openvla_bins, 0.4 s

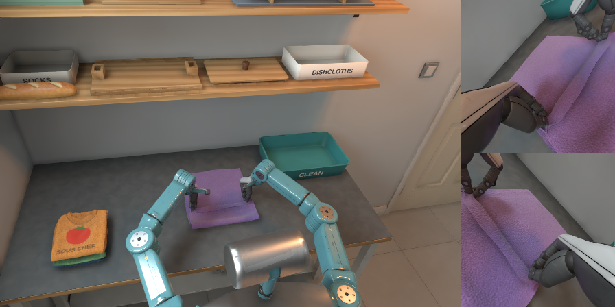R 68 198 1520, -2 89 46, -47 -42 78, 0, tips 15 38 124, 21 45 124, 8 51 125. L -158 223 1467, -1 88 47, 0 47 -88, 0, tips 16 -37 125, 22 -51 126, 4 -49 124. Base. Camera 1950, 7 -76 -64

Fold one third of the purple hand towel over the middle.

128 129 129 130 127 129 0 128 128 128 128 128 128 128 128 128 128 128 129 128 128 128 0 128 128 128 128 128 128 128 128 128 128 128 128
